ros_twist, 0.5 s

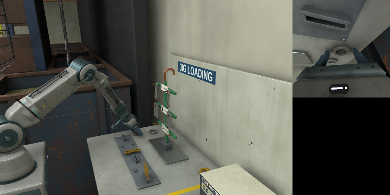R 671 322 17, 50 14 -85, -28 96 -1, 78. Base. Camera 274 -911 639, 34 89 -30, 93 -37 -5

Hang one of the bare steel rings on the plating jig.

twist: {linear: {x: 0.000, y: 0.000, z: 0.007}, angular: {x: 0.00, y: 0.00, z: 0.00}}
gripper: {position: 0.042}
cmd_vel: {linear: {x: 0.000, y: 0.000}, angular: {z: 0.000}}
